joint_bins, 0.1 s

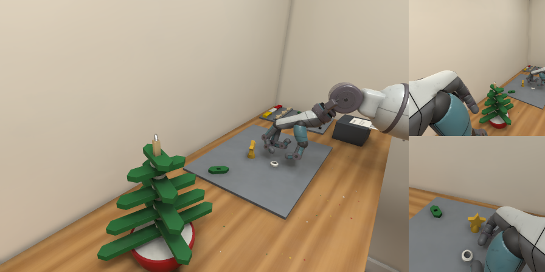R joints 77 64 -43 96 78 -55 25, 792 -377 35, -4 37 -93, 100 7 -2, 19, tips 24 31 133, 26 86 135, 9 54 92. L joints 107 91 -56 126 110 -49 21, 585 302 323, 6 -48 -87, -91 32 -25, 19, tips 22 -30 153, 23 -85 154, 9 -55 93. Torso joints 360. Base. Camera 463 260 426, 66 -61 -43, -67 -74 2

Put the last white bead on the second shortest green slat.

128 125 127 128 124 129 131 34 128 131 129 128 125 128 128 128 128 128 128 128 128 128 128 128 41 128 128 128 128 128 128 128 128 128 128 128 128 128
